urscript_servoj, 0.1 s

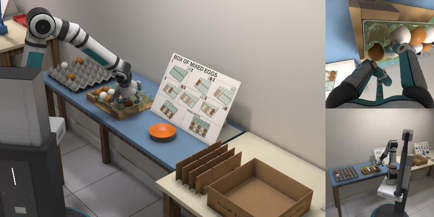R joints 59 9 126 48 39 -98, 401 -347 66, 53 2 -85, 85 3 53, 104, tips 0 28 100, 33 -11 147, 45 61 146, -45 61 146, -32 -11 147. Torso joints 506. Base. Camera -1527 -776 1137, 86 12 -50, 14 -99 0
servoj([1.0362, 0.1548, 2.1946, 0.8294, 0.6819, -1.7031])
rq_move(87)
set_thumb([0.000, 0.028, 0.100])
set_index([0.033, -0.011, 0.147])
set_middle([0.045, 0.061, 0.146])
set_ring([-0.045, 0.061, 0.146])
set_little([-0.032, -0.011, 0.147])
set_torso([0.506])
set_base([0.000, 0.000, 0.0000])

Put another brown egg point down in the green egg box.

servoj([1.0102, 0.1017, 2.1823, 0.7759, 0.7084, -1.6028])
rq_move(88)
set_middle([0.044, 0.062, 0.146])
set_ring([-0.044, 0.062, 0.146])
set_little([-0.033, -0.011, 0.147])
set_base([0.000, 0.000, 0.0001])
